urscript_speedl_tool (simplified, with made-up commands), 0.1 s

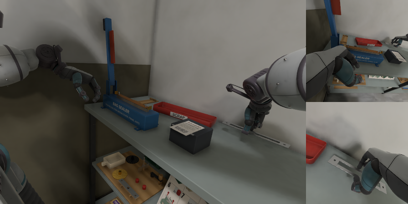R 435 285 646, 1 100 5, 75 -4 66, 17, tips 24 32 134, 26 82 135, 9 56 79. L -255 227 738, 53 70 -47, -58 -11 -81, 30, tips 21 -33 153, 30 -83 155, 6 -83 155. Base. Camera 334, 3 29 96, 99 -10 0

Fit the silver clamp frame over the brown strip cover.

right: speedl(in_tool([0.025, -0.004, -0.211, 0.06, -0.01, -0.09]), a=5)
right: rq_move(251)
right: set_thumb([0.000, 0.000, 0.000])
right: set_index([0.000, 0.000, 0.000])
right: set_middle([0.000, 0.000, 0.000])
left: speedl(in_tool([0.000, 0.000, 0.000, 0.00, 0.00, 0.00]), a=5)
left: rq_move(189)
left: set_thumb([0.000, 0.000, 0.000])
left: set_index([0.000, 0.000, 0.000])
left: set_middle([0.000, 0.000, 0.000])
set_base([0.000, 0.000, 0.00])
